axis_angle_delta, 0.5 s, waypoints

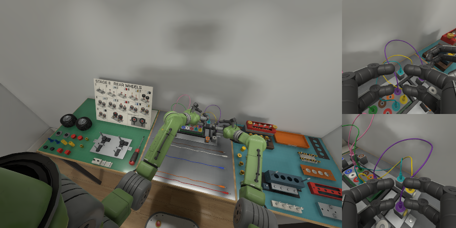R 665 -165 964, 71 53 -47, 60 -80 0, 12, tips 18 -14 131, 18 14 131, -18 15 131, -18 -14 131. L 660 -54 1034, 68 -56 -47, -63 -77 0, 12, tips 18 14 131, 18 -14 131, -18 -14 130, -18 14 131. Base. Camera 110 15 1633, 65 14 -75, 21 -98 0

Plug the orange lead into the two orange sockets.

right position: -7.6 -1.2 6.1; rotation: -0.68 0.40 0.62 6.6; gripper: 1.2; thumb: 0.0 0.0 0.0; index: 0.0 0.0 0.0; middle: 0.0 0.0 0.0; ring: 0.0 -0.1 0.0
left position: -7.9 4.4 -0.4; rotation: 0.67 0.37 -0.65 12.0; gripper: 1.2; thumb: 0.0 0.0 0.0; index: 0.0 -0.1 0.0; middle: 0.0 0.0 0.0; ring: 0.0 0.0 0.0
base: 0.0 0.0 0.0
